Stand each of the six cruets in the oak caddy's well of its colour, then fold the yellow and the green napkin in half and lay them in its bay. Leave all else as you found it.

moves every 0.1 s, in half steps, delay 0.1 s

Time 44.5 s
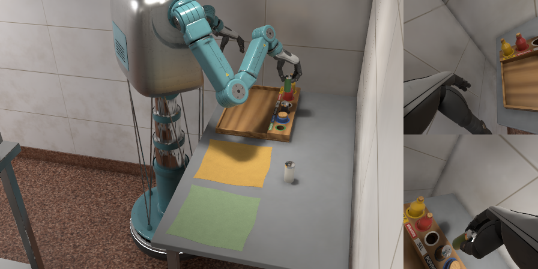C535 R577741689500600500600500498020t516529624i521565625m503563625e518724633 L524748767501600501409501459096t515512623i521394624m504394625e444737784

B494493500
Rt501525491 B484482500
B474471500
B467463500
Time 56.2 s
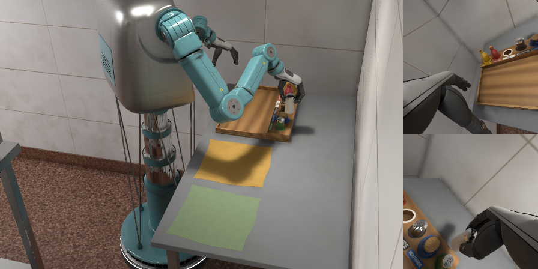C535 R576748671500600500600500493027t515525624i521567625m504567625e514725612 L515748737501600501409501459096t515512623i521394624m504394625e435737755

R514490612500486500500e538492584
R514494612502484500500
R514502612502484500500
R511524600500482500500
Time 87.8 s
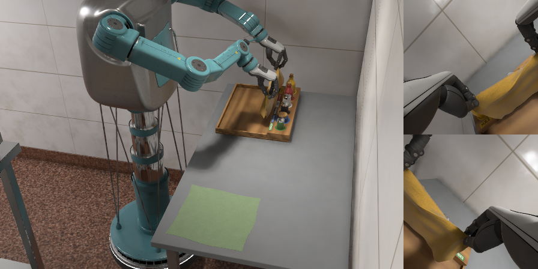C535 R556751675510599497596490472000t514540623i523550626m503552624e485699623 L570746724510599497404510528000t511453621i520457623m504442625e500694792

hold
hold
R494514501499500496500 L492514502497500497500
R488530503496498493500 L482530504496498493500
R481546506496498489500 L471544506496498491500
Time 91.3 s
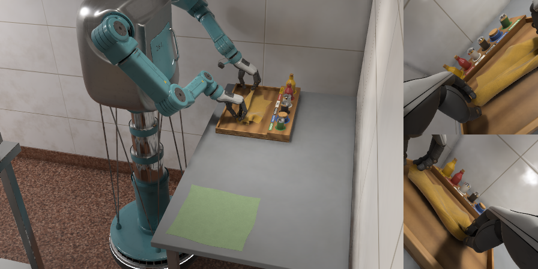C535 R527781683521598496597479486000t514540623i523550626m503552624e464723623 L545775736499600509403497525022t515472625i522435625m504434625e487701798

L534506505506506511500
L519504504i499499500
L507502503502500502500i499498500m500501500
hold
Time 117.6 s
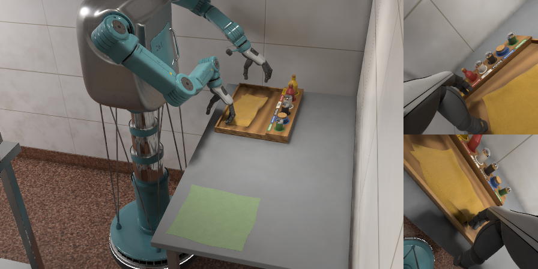C535 R506778684466594492590530468072t515503625i521590626m504591625e472716628 L549761729500600500404500528073t515497624i521409625m504409625e488700798

R502416469502502489500 L499500496
R501434436502504489500 L496500480
R502464405502504489500 L491500459500502500500
R504486387502502489500e478490390 L487500429e519536457
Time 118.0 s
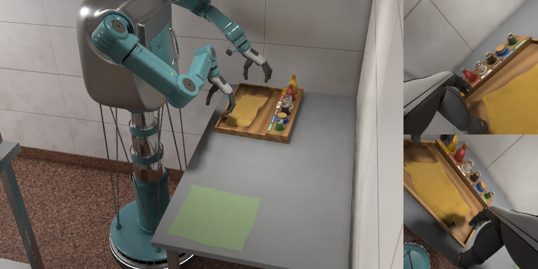C535 R506764672474597495591523466072t515503625i521591626m504591625e472714613 L549761725500600500404500529073t515497624i521409625m504409625e489702796

R503494383500502490500e470486390 L480500406500504500500
R502498385500502490500e461482394 L477500394
R502500385502502491500e453480397 L477500392500504500500
R504498385502502489500e446474401 L477500390500504500500
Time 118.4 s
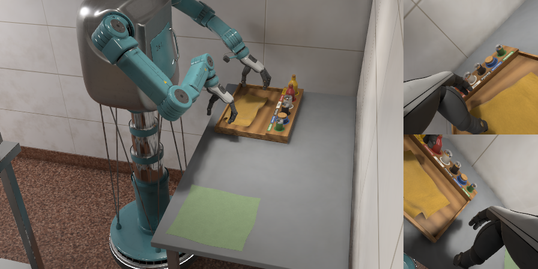C535 R507763651481598496592516466072t515503625i521591626m504591625e464710591 L545761707500600500405500531073t515497624i521409625m504409625e494713781

R504498385502504489500e441470406 L477500390500504500500
R502498385502504489500 L477498390500504498500
R502498385502502491500 L475500391
R502498385502502489500 L475500391500504500500
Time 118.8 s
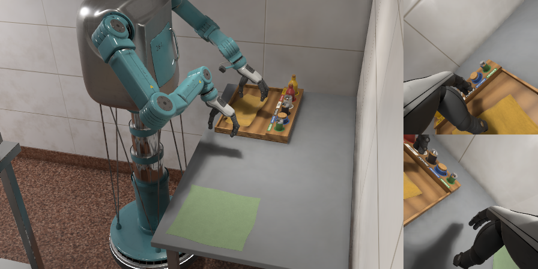C535 R508762624489599498593510464072t515503625i521591626m504591625e451704572 L539761682500600500406500534073t515497624i521409625m504409625e498721761

R502498387502502489500 L477500392500504500500
R502500387500502490500e433454447 L477500392500504500500e508506402
R504498393500504492500e439454456 L477500392500504500500e506500403
R503498411502504491500e451462470 L477500392500504498500e499496402
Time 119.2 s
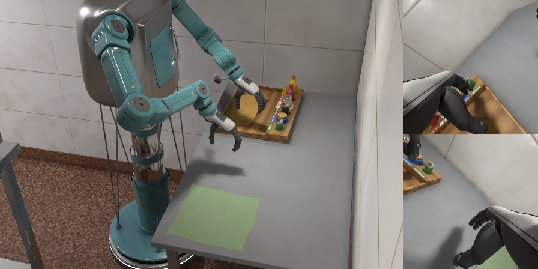C535 R509762601496600499593503462072t515503625i521591626m504591625e437695561 L535761659500600500407500536073t515497624i521409625m504409625e499723740

R500500434 L478500398498504498500
R500500463499500496500 L482498416
R499500488500500498500 L487498439500502500500
R500500502 L493500469500502500500
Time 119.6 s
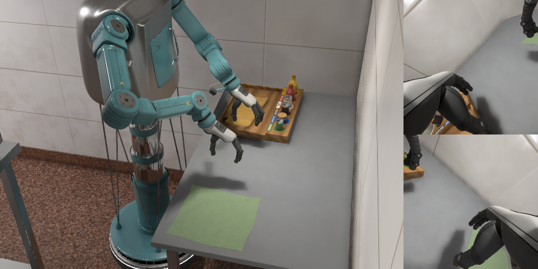C535 R510762592499600500592501462072t515503625i521591626m504591625e432691558 L531761642500600500407500538073t515497624i521409625m504409625e497721723

hold
R500500502
hold
hold
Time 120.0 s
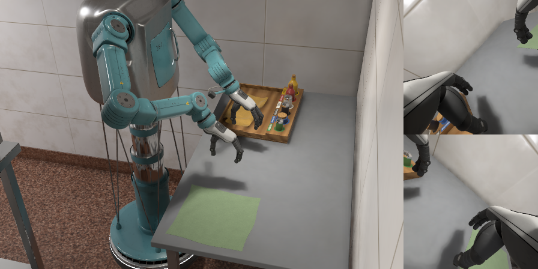C535 R510762592499600500592501461072t515503625i521591626m504591625e432691558 L530761640500600500408500539073t515497624i521409625m504409625e497721722

B500497500
B500489500
B500478501
B501466501
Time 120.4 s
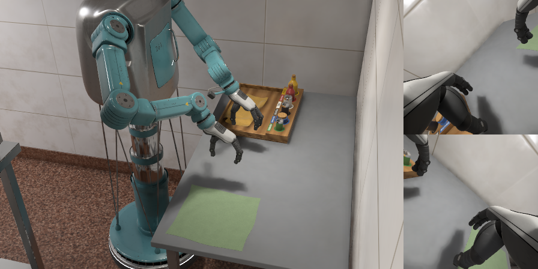C535 R509762588499600500592501462072t515503625i521591626m504591625e431691553 L529761636500600500408501538073t515497624i521409625m504409625e496721718

B501456501
L499500496 B501447502
B501441502
B501437502
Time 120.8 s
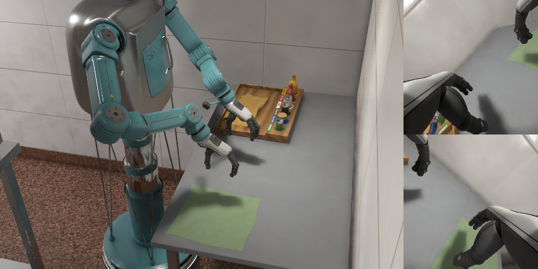C535 R502762564499600500592501462072t515503625i521591626m504591625e425691532 L523761612500600500407500538073t515497624i521409625m504409625e490721697

B501435502
B501436502
B501438502
B501443502
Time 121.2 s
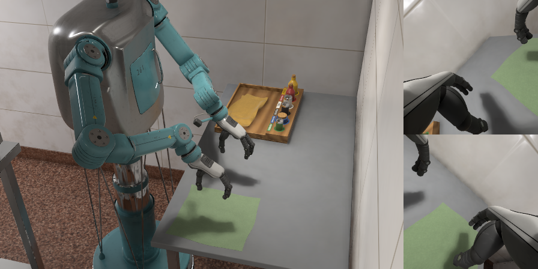C535 R495762537499600500593501463072t515503625i521591626m504591625e419691505 L515761585500600500407500537073t515497624i521409625m504409625e482721670

B500449502
B500458501
B501468501
B501479501
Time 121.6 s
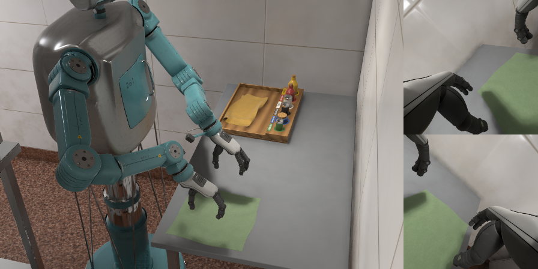C535 R491762521500600500593501463072t515503625i521591626m504591625e414691487 L511761569501600500407500537073t515497624i521409625m504409625e477721652

B500490500
hold
hold
hold
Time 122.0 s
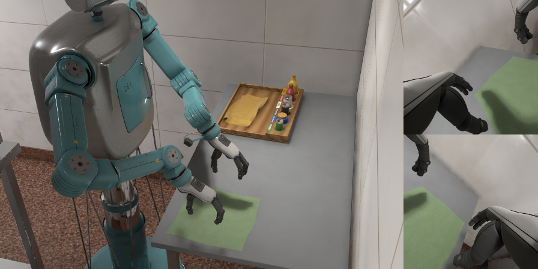C535 R491762520499600500593501463072t515503625i521591626m504591625e413691484 L511761568500600500407501537073t515497624i521409625m504409625e476721650

hold
hold
hold
hold
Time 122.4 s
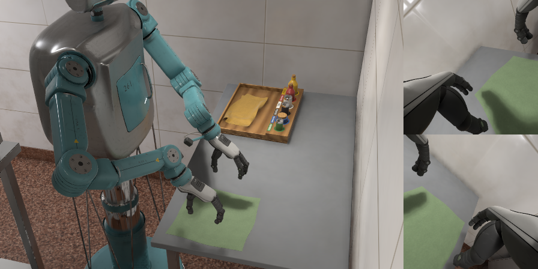C535 R491762520499600500593501463072t515503625i521591626m504591625e413691485 L511761568500600500407500537073t515497624i521409625m504409625e476721650

hold
R500512500 L500512500
R502526500500498500500 L498528500500498500500
R502544502 L498546502
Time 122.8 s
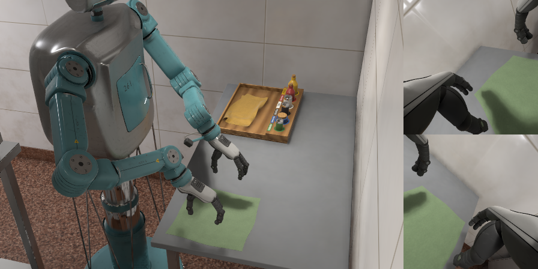C535 R491764520499600500593501463072t515503625i521591626m504591625e414692485 L511764568500600500407500537073t515497624i521409625m504409625e475722650

R502556502500498500500 L498556502500498500500
R503566503500496498500 L499566504500498500500
R504568501 L497572503500496500500
R504564501500498500500 L497568503e487508495
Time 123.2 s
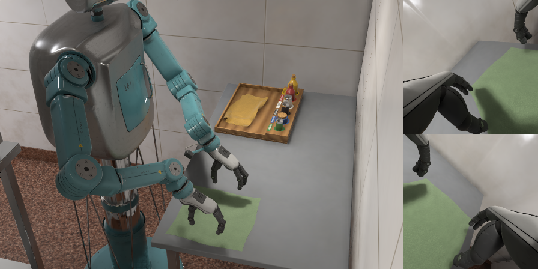C535 R492777520500600500594500465072t515503625i521591626m504591625e415699488 L510777569500600500406500535073t515497624i521409625m504409625e471724649

R502556502500498500500 L497558503500498500500e497500495
R502542502 L500540502e503496497
R500528502500498498500 L500526502500498500500e503496497
R500514502 L500514500e503498497
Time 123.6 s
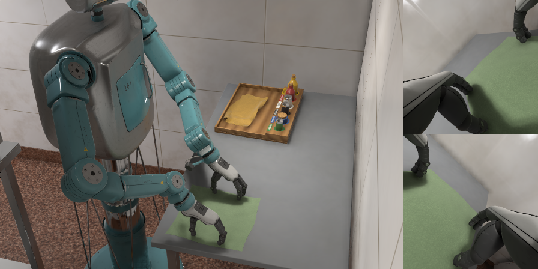C535 R492786520501600500594499466072t515503625i521591626m504590625e416703491 L510786569500600500406500534073t515497624i521409625m504409625e471724648

hold
L498508502500500502500
hold
Rm501501501
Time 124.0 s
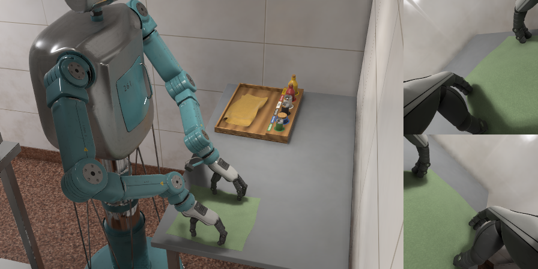C535 R492786520501600500594499467072t515503624i521591626m503590625e416703491 L510786569501600500406501533073t514497624i521409625m504409625e472724648

Rt500505500i500496500m501494501 Lt501493500i500505500m501506500
Rt500511500i500490500m501489500 L500510502t501488500i500511500m500512500
Rt500512500i500489500m501488500 Lt501487500i500512500
Rt500503500i500489500m501500500 Lt500499500i500512500m500500501
Rt501499500i500488500m500503500 Li500512500m500496500
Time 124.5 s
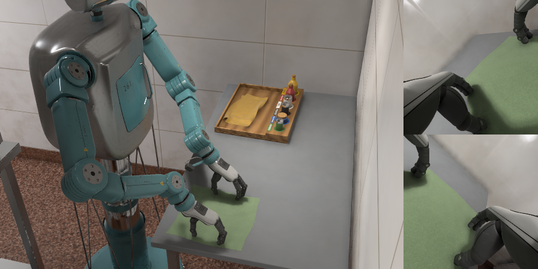C535 R492786521501600500594499467062t514505624i521580626m504585625e416703491 L510786569501600500406501533060t515492624i521420626m504414625e472724648

Ri500488500 L498510502i500512500
Rt501505500i500497499m500498500 Lt501495500i500503499m500502500
Rt501517500i500492498m500493499 Lt501484499i499508498m500508499
R492512502t502527498i499486497m500489499 Lt502474497i499514497m501512499
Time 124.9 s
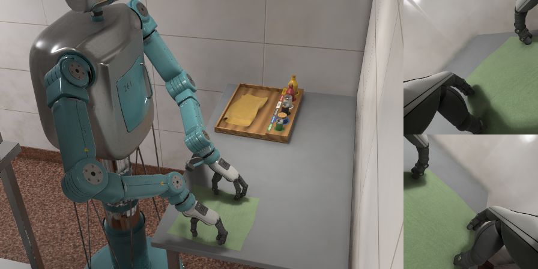C535 R493786521501600500594499467060t514506624i521576625m504586625e416703491 L510786569501600499406501533059t514492624i521424625m504413625e472724648

Rt502530497i499484497m500489499 Lt502470496i499516497m501512499
Rt503529495i500487497m500490499 L502510502t503472495i500513497m500511499
R505510495t503528495i500490498m500490499 Lt502481496i500511498m500512499
Rt503525494i500492498m500490498 Lt501489497i500509498m500513499
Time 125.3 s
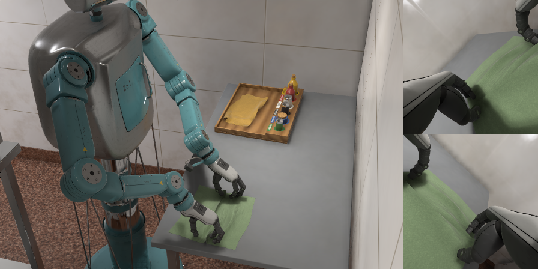C535 R492786521500600500594500467029t515524623i521560622m504576624e416703491 L510786569501600500406501533018t517464620i521440622m504422624e472724648

Rt501515496i500492498m500490499 Lt500493498i500507499m500512499
Ri500493499m500491500 Lt500494499i500506499m500512499
Rt500507499i500493499m500491500 Lt500494499i500507499m500510499
Rt501509497i499491498m500491499 Lt500493498i499508498m500509499
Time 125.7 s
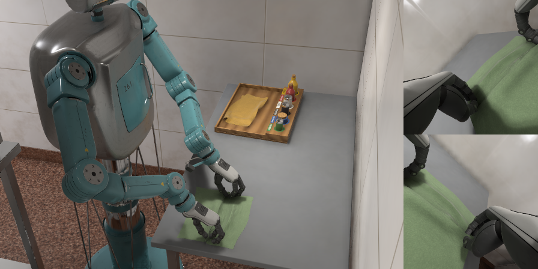C535 R493786521501600500594499467006t517540620i521554622m504568623e416703491 L510786569501600500406501533003t517457619i521446622m504432623e472724648

Rt501510497i499490497m500491499 Lt498512505i500492503m500497502
Rt500507498i499491498 Lt499514505i500489503m500501503
Rt500505499i500492498 Lt499509504i501492503m500496502
R496506499t501513496i500487496m500496500 Lt500500502i501499502
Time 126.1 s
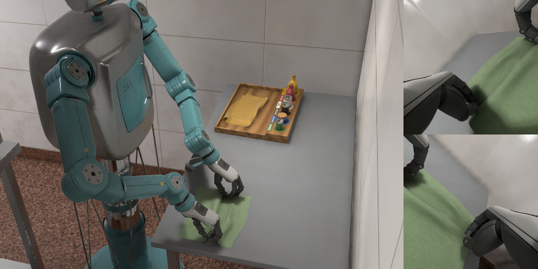C535 R493786521501600500594499467001t516540621i520554624m504558623e416703491 L510786569501600500406501533011t515464623i521442624m504434624e472724648

R496506499t502515495i500486495m500495500 L498506502
R496506501t502516494i499485494m500496499 Lt500497501i500503501
Rt502517494i498484494m500496499 Lt499496500i500505500
Rt501517493m500496499 Lt499495500i500506500
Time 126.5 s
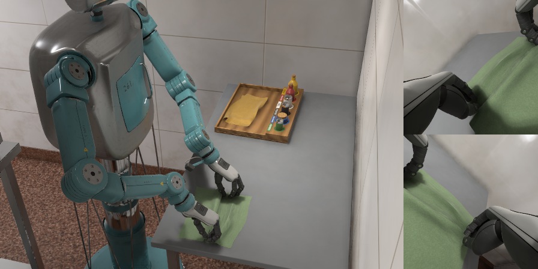C535 R493786520501600500594499467000t516540622i521553624m504555623e416703491 L510786569501600500406501533012t516464625i521442626m504431625e472724648

R496506499i500483493 Lt500495499i500502499
R495500497t503519492i502482492m501495498 L496502501t500495500
R495490497t504519492i503482493 L494492501t500495500i500500499
R496474499 L496474501t500496500
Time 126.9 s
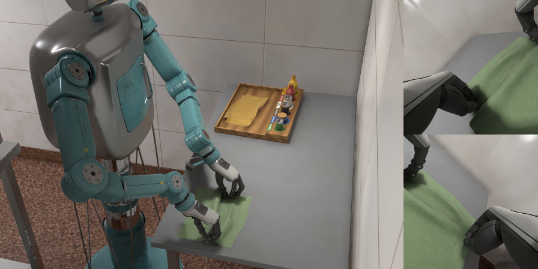C535 R492785521500600500594500467000t513539622i517553625m504554623e416703491 L510785569500600500406500533004t515457625i521444625m504431625e472724648

R500458500t504520492m500495498 L500460500t500496500
R502448500i503482492 L502450502t500498499i500503499m500501500
R502442500t504521491 L502444500t501488495i499509497m500504499
R500448500t504522491m500495498 L502446500t500502500i500504500m500503500
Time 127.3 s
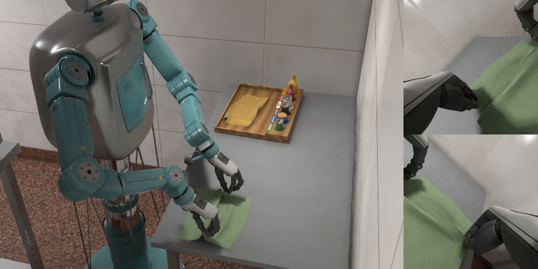C535 R492777521501600500594499467000t514539623i518552625m504553623e414698488 L510777569500600500406500533002t515455625i521444625m504432625e474723650

R500458500 L500458500i500505500m500504500
R500476500i501481492 L500476500m500504501
hold
Lm500505500
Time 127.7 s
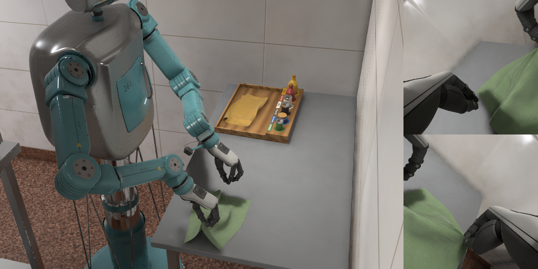C535 R492769521500600500594500467000t515539623i519551626m504552623e414696487 L510769569500600500406500533001t514458625i521448626m504437625e475722650

R500500500t503523490m501496498 Lm500505500
Ri500481491 Lm500505500
R500502500 L494502501t501506499i500494500m500502500
R499508496 L482506502t501510499i500493499m500496500e497502505
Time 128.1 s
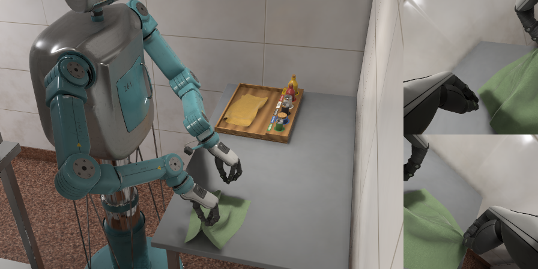C535 R492769521500600500594500467000t515538623i520551626m505552623e414696487 L510770569500600500406500533000t514459625i521447626m504443625e475722650

R497516495 L466512505i500491500e490508508
R494524493 L448518507e480516510
R492530493 L432526508m500499500e470524513
R492534491 L426532510e466526511
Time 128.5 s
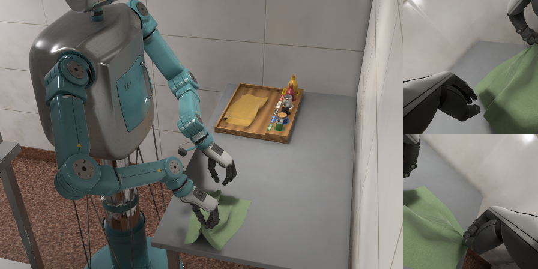C535 R491774519500600500594500467000t515538623i520551626m505551623e413697487 L500773570500600500406500533014t515468624i521439626m504438626e471725652

R494534493 L434540508e465522509
R492530493 L456550503e472516502
R493524495 L475554497
R495518497 L489544496
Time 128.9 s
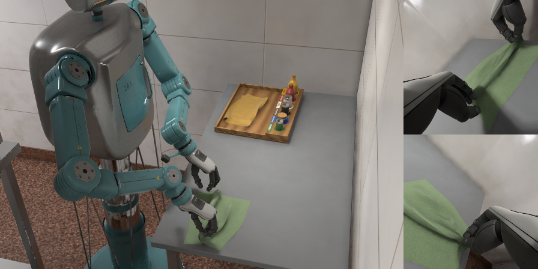C535 R490780518500600500594500467000t515538623i520551626m505551623e413699488 L489783571500600500406500533015t515468624i521439626m504438625e465729653

R500512498 L497528497
hold
Li500499500
L498506500
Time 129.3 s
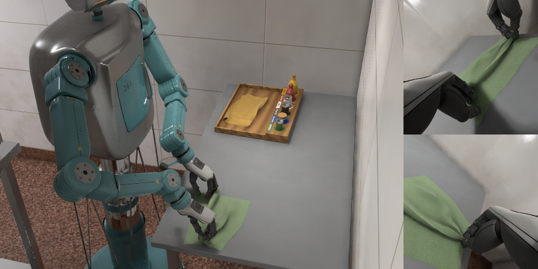C535 R490781518500600500594500467000t515538623i520551626m505551623e413700488 L489786571501600500406501533014t515468624i521439625m504439625e464729652

hold
Li500498500
R494500501 L491506504m500499500
R488500503 L481504506
R482500504 L471506508
R482500504 L469506509i500499500m500501500
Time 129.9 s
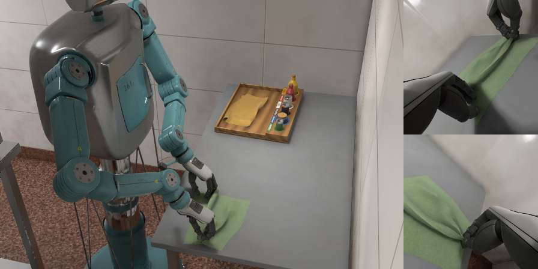C535 R488781518500600500594500467000t515538623i520551626m505551623e411700488 L487786571501600500406501533017t515468624i521436625m504436625e463730653

R483500506e495492495 L468506511t500497499i500504499m500501499
R483500506 L470506511t500493498i500509498m500502499
R482500504 L470506511t501490497i499511497m500503499
R483500506 L470506511t501491497i499511497m500503499
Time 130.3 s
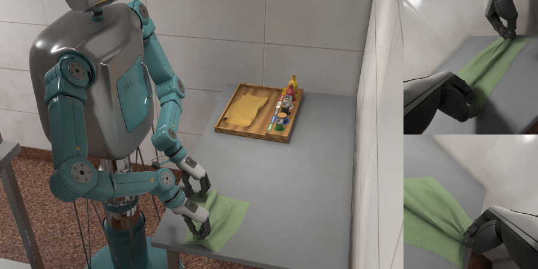C535 R484781519501600500594499467000t515538623i520551626m505551623e410699487 L481786573501600499406501533009t516462622i521438625m504439624e460732655

R488500503 L479504509i499507498
Lt499509503i500497502m500498501
L498502502
Li501494502m500498502
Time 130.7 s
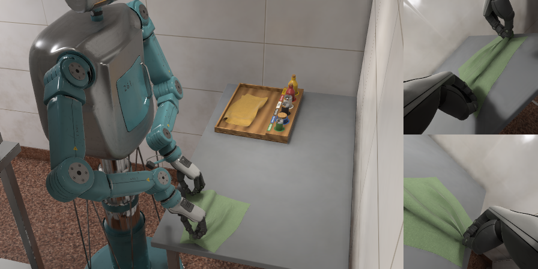C535 R483781520501600500594499467000t515538623i520551626m505551623e409698487 L478786574500600500406500533007t516463623i520443624m504439624e459732656

Li501494502m500498502
L502498502t499510501i501490501m500494501
L502484502t499517501i501483501m500487501e511496502
L508466500t500518500i500477499m500480500e516494501
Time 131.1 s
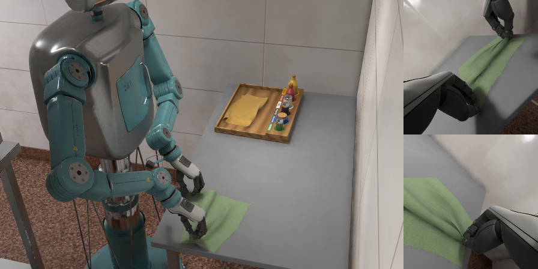C535 R483781520500600500594500467000t515538623i520551626m505551623e409699487 L478786574500600500406500533019t515470624i521436626m504436626e460732656

L520452496t500517500i500482499m500483499e522490497
L535456491t500516500i499486500m500484500
L554474484t500514500i500490500m500488500
L566490482
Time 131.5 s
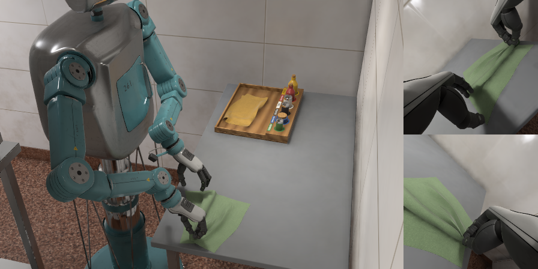C535 R483781520501600500594499467000t515538623i520551626m505551623e409698487 L485777572500600500406500533065t515493625i521412625m504413626e464730654

L570498481i500497500
L566500484
L554500486
L539498490
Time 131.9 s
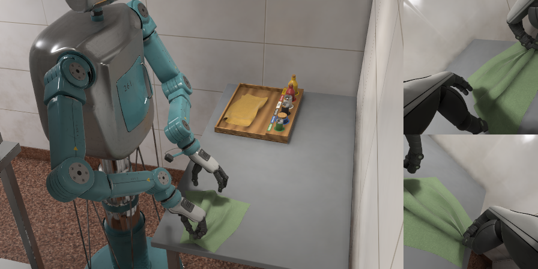C535 R483781520500600500594500467000t515538623i520551626m505551623e409699487 L498777569500600500406500533073t515497624i521409625m504409626e469726651

L519498494
L506500499
hold
hold
R500500498 L499514496500502498500e504498499
